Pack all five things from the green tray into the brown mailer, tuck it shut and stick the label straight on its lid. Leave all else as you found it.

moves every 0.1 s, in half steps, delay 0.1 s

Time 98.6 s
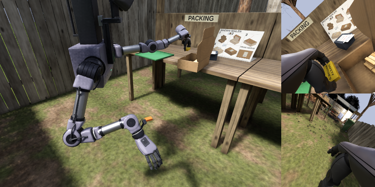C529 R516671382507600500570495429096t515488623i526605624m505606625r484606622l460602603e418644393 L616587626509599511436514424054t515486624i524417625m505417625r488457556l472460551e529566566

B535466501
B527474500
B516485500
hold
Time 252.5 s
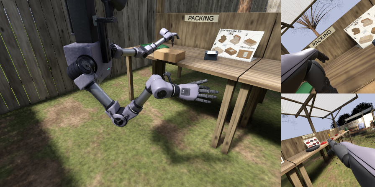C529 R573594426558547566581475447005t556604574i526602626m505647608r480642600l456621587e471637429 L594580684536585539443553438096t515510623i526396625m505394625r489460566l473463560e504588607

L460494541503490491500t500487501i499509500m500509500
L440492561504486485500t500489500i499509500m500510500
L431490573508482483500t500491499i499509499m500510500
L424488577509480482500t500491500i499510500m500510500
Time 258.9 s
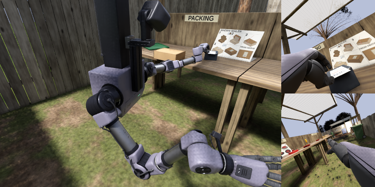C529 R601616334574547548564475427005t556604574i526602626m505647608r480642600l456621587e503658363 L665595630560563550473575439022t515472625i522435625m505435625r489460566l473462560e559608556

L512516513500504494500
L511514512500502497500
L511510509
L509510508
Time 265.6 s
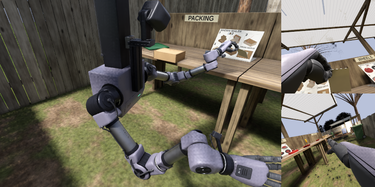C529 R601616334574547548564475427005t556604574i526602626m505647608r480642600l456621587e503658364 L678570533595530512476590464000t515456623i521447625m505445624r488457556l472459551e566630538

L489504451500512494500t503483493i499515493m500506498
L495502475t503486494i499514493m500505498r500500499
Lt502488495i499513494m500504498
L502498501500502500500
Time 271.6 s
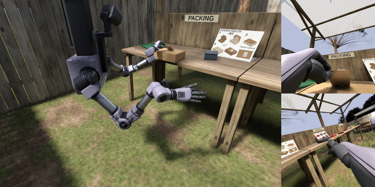C529 R574616460548547575588475460005t556604574i526602626m505647608r480642600l456621587e473658447 L562588660583534545500581441000t515457623i521448625m505445624r488457555l472459551e457641625

L495524494
L497522497
L499514498
hold
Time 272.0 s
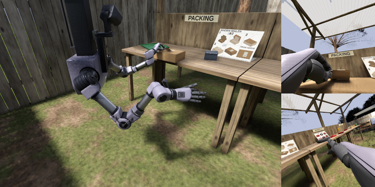C529 R574616460548547574588475460005t556604574i526602626m505647608r480642600l456621587e473658447 L561592659583534545499581441000t515457623i521448625m505445624r488457555l472459551e454643625

hold
hold
hold
hold
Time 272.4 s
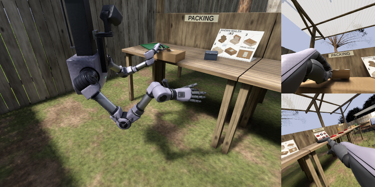C529 R574616460548547574588475460005t556604574i526602626m505647608r480642600l456621587e473658447 L562592659583534545499581441000t515457623i521448625m505445624r488457555l472459551e454643625

hold
hold
L502492504491500515500t501494498i499507497m500502499
L502486510482500528500t500501500i500501500m500501500
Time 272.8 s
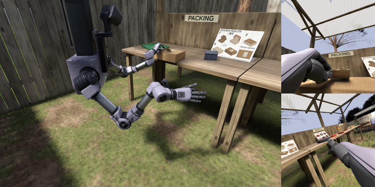C529 R574616460548547574588475460005t556604574i526602626m505647608r480642600l456621587e473658447 L562592660581538544496579439000t515458623i521448625m505444624r488457555l472459551e456642625

L505486511476502540500i500499500m500499500
L508490512471502547500
L510494513469504552500t500500499i500498500m500498500
L513498514468508554500t500501500m500498500
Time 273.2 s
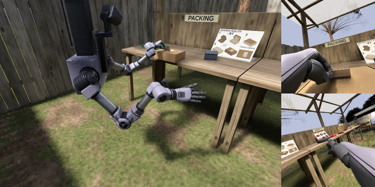C529 R574616460548547574588475460005t556604574i526602626m505647608r480642600l456621587e473658447 L563591662564569532472560425000t516460623i521447625m505443625r488457555l472459551e470634622

L515498513469512556500t499505500i500495500m500495500r500500501
L515498513470516555500t499511500i501490500m500492500r500502505l500502504
L517504512473520556500t499518501i501487501m500489501r500502507l500501504
L518510510476520553500t499523501i501487501m500488501r500502507l500501504
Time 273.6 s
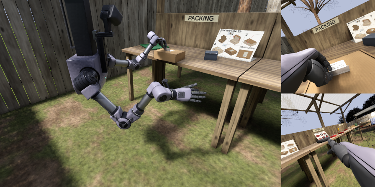C529 R574616460548547574588475460005t556604574i526602626m505647608r480642600l456621587e473658447 L565592664532594508444525421017t515468623i522437625m505434625r488459560l473461554e489614615

L517514508479518549500t500524500i501488500m500488500r500501505l500501504
L516514506483516545500t501521499i501489500m500489500r500500504l500501504
L513510505488512536500t501520498i501489500m500489500r500500502l500501503
L512510508493508528500t501517498i501489500m500489500
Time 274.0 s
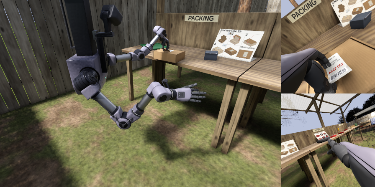C529 R574616460548547574588475460005t556604574i526602626m505647608r480642600l456621587e473658447 L567595664499600492431493428060t515496623i523422626m505419625r489460566l473462559e498588607

L504508505497504517500t501512499i501490500m500490500
L497504499t500496502
L495506498501500502500t500490503i501495500m500494501
L495506498i500496499m500496500
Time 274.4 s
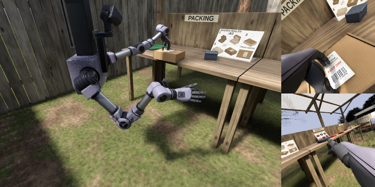C529 R574616460548547575588475460005t556604574i526602626m505647608r480642600l456621587e473658447 L567595664491599490430487430073t515500624i524413626m505411625r489460566l473462559e498578605

L495506498
L495506498i500499500
L495506498i500501501
L495504498m500500501
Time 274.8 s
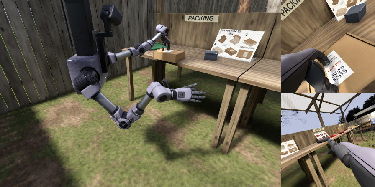C529 R574616460548547575588475460005t556604574i526602626m505647608r480642600l456621587e473658447 L566595663491599491430487430072t516495625i524410625m505407625r489460566l473462559e498581605

L494504496
L494504496i500501500m500502501
L495506498m500503501
L496506500m500504501
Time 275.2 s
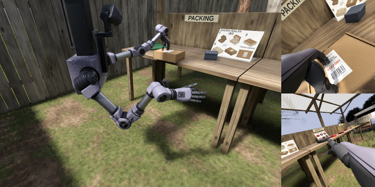C529 R574616460548547574588475460005t556604574i526602626m505647608r480642600l456621587e473658447 L565594662491599491430487430071t516495625i524412626m505407626r489460566l473462559e498584606

L496502500504498498500m500505500
L495498498509498491500m500505500
L493490494520498482500
L492482493529498473500
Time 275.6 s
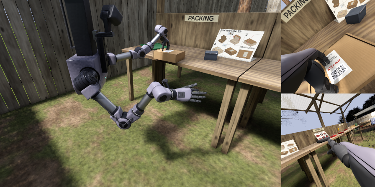C529 R574616460548547574588475460005t556604574i526602626m505647608r480642600l456621587e473658447 L565593662498600499430498429069t516495625i524412626m505412626r489460566l473462559e498594607

L491480491534498469500
L490480492537498465500
L489480490539498465500
L491480489537498465500
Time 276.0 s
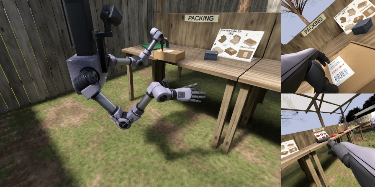C529 R574616460548547575588475460005t556604574i526602626m505647608r480642600l456621587e473658447 L563589661523594525435534432069t516495625i524412626m505412626r489460566l473462559e491615610

L491480491535498466500
L492482493533498467500
L493486494528498474500
L497490497518500483500
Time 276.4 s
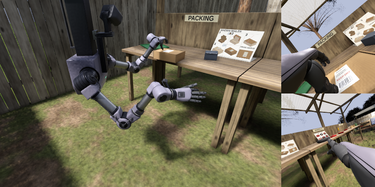C529 R574616460548547575588475460005t556604574i526602626m505647608r480642600l456621587e473658447 L562584660542578546447563443069t516495625i524412626m505412626r489460566l473462559e483628613

L499494498509500491500
hold
hold
L502500499500500500500
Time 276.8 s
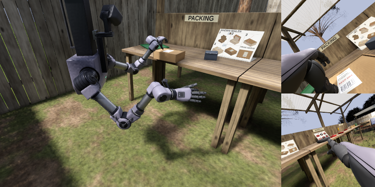C529 R574616460548547574588475460005t556604574i526602626m505647608r480642600l456621587e473658447 L562583660545574550450567446069t516495625i524412626m505412626r489460566l473462559e481630614

L500500500
hold
L514502498500498500500
L537506494500496500500
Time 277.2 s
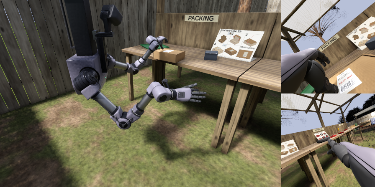C529 R574616460548547575588475460005t556604574i526602626m505647608r480642600l456621587e473658447 L563583660545574550450567445069t516495625i524412626m505412626r489460566l473462559e482630613

L543514493
L529524496500498500500
L513528505
L510526513
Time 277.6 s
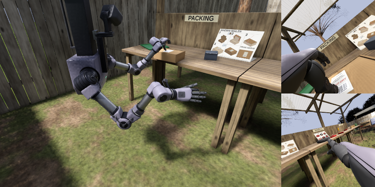C529 R574616460548547574588475460005t556604574i526602626m505647608r480642600l456621587e473658447 L570588659544574551451567444069t516495625i524412626m505412626r489460566l473462559e486630608

L516518521
L523510527
L528508531t499503500
L527506534
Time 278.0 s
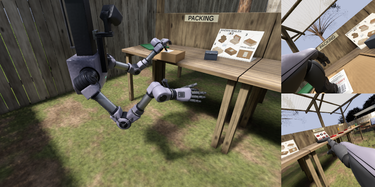C529 R574616460548547574588475460005t556604574i526602626m505647608r480642600l456621587e473658447 L574589664544574550451567444065t515492625i524412626m505412626r489460566l473462559e487628608

L526506532
L528506533t499504499
L528506531t499505499
L528506531
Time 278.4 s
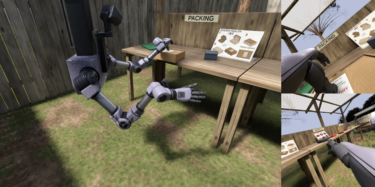C529 R574616460548547574588475460005t556604574i526602626m505647608r480642600l456621587e473658447 L580589671544574550451567444066t515493624i524412626m505412626r489460566l473462559e490623608

L527506534t500505500
L527506534t500505500
L521496526
L510478513
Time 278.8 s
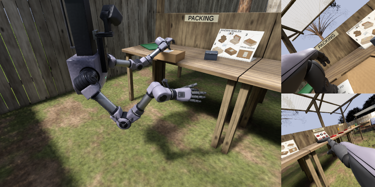C529 R574616460548547574588475460005t556604574i526602626m505647608r480642600l456621587e473658447 L586589677544575550451567444069t514496624i524412626m505412626r489460566l473462559e493615607

L500460500
L495450494t501498500
L495460494
hold
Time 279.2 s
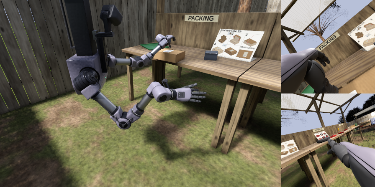C529 R574616460548547574588475460005t556604574i526602626m505647608r480642600l456621587e473658447 L585580676544574551451567444070t515496624i524412626m505412626r489460566l473462559e496610606

Lt500498501
hold
L500500500t500499500
L490502487
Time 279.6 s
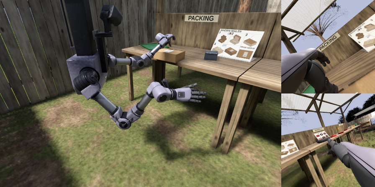C529 R574616460548547574588475460005t556604574i526602626m505647608r480642600l456621587e473658447 L585580676544574551451567444068t515495625i524412626m505412626r489460566l473462559e496610606

L476504467
L459508444
L445512428
L438514418
